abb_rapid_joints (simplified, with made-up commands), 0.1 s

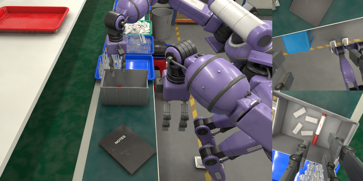R joints 146 59 -102 88 -66 81 -43, 654 -69 177, -1 0 -100, 99 13 0, 36. L joints 131 108 -69 127 117 -101 52, 437 290 252, 0 0 -100, 0 -100 0, 128. Torso joints 272. Camera 552 821 842, 1 -74 -67, -100 -2 1
T_ROB_R: MoveAbsJ [145.5,58.7,-101.7,87.6,-66.4,81.5,-43.0], v10, fine, tool0;
T_ROB_R: g_MoveTo 35.7;
T_ROB_L: MoveAbsJ [131.0,108.5,-68.6,127.1,116.5,-100.9,51.8], v10, fine, tool0;
T_ROB_L: g_MoveTo 128.0;
Set_torso [271.7];

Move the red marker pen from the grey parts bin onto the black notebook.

T_ROB_R: MoveAbsJ [143.9,57.6,-102.7,87.4,-67.7,78.7,-36.2], v150, fine, tool0;
